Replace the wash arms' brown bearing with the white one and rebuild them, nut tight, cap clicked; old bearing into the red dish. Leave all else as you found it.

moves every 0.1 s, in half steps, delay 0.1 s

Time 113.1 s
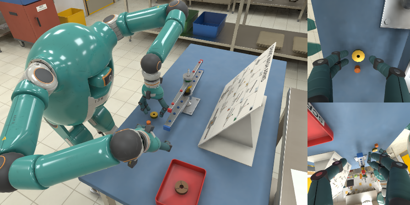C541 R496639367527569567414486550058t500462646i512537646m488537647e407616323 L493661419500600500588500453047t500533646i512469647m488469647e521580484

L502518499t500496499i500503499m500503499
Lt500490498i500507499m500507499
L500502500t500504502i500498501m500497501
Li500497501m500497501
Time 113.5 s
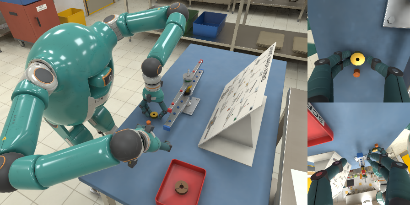C541 R496639367527569567414486550058t500462646i512537646m488537647e407616323 L493663418500600500588500453033t500525644i512474646m488474646e521582483

hold
Lt500496500i500503500m500503500
hold
Lm500504500
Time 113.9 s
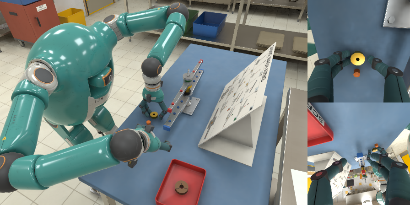C541 R496639367527569567414486550058t500462646i512537646m488537647e407616323 L493663418500600500588500453034t500526645i512475646m488475646e521582483

Lt500495500i500504500m500504500
Lt500495500i500504500m500504500
Li500504500
Lt500501500i500504500m500504500
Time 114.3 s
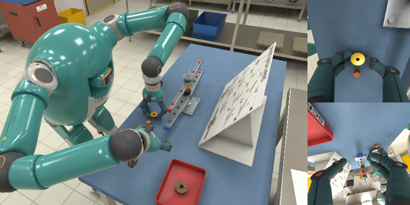C541 R496639367527569567414486550058t500462646i512537646m488537647e407616323 L493663418500600500588500453028t500522646i512478646m488477646e521582483

Lt500490496i500507498m500507498
Lt500479491i500514495m500514495
Lt500476490i500515495m500515495
Lt500484494i500510496m500511496
Lt500486495i500510497
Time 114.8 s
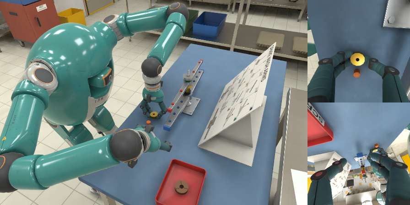C541 R496639367527569567414486550058t500462646i512537646m488537647e407616323 L493663418500600500588500453024t500520644i512479646m488479646e521582483

L500498500t500487495m500511497
L500488500i500510497
L499472498m500511497
L500450500
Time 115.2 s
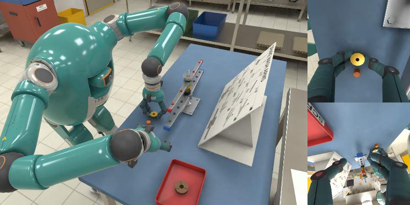C541 R496639367527569567414486550058t500462646i512537646m488537647e407616323 L493660418500600500588500453024t500520645i512479646m488478646e521580484

L501428502t500488496i500509497
L504410505500494500500t500486495i500511497m500512496
L507400508500482500500t500484494i500513496m500514496e486444528
L516396516500452500500t500482493i500514496m500515495e482438535
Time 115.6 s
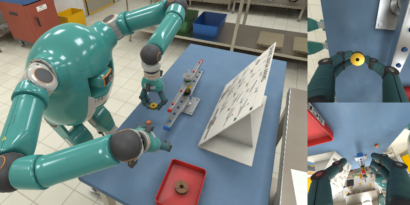C541 R496639367527569567414486550058t500462646i512537646m488537647e407616323 L494642420500600500591500459024t500520645i512479646m488478646e519571488

L522396522500422500500i500514495e480438542
L526400528500408500500i500513495e478444545
L532404530500406500500t500483493m500514495e477448547
L544418532500404500500e478456545
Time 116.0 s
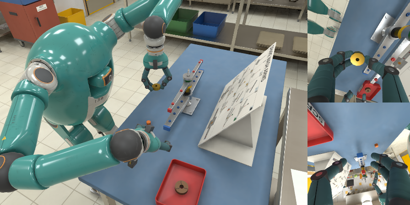C541 R496639367527569567414486550058t500462646i512537646m488537647e407616323 L499623424500600500599500512024t500520645i512479646m488479646e514559498

L558432532500400500500e482466543
L574456533500400500500e489480539
L582480533500404500500e496492533
L585496530499412498500
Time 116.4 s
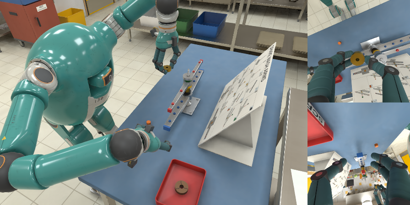C541 R496639367527569567414486550058t500462646i512537646m488537647e407616323 L515611432499600500559500581024t500520645i512479646m488479646e512554506

L580508527499424498500
L563510520500442500500
L542508512500462500500
L519504507499482498500
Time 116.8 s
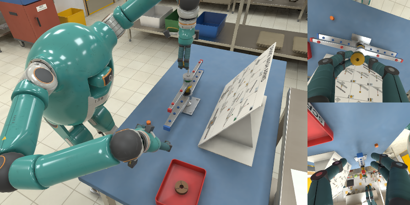C541 R496639367527569567414486550058t500462646i512537646m488537647e407616323 L528612437499600500518500598024t500520645i512479646m488479646e513555509

L505500503
hold
hold
hold
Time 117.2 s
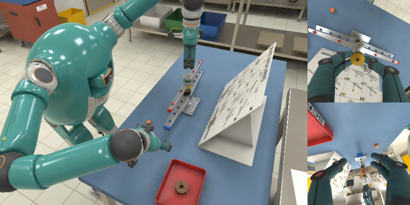C541 R496639367527569567414486550058t500462646i512537646m488537647e407616323 L529612437500600500516500599024t500520645i512479646m488479646e513555510

L500504500
L500508500
L501512502
L501512502
L501512502
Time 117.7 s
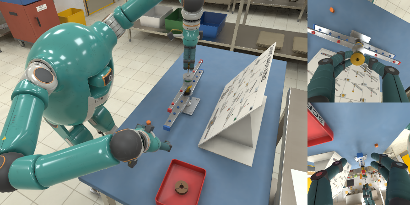C541 R496639367527569567414486550058t500462646i512537646m488537647e407616323 L529615437500600500516500599024t500520645i512479646m488479646e513556510

L500510500
L500510500
L500512500
L500512500
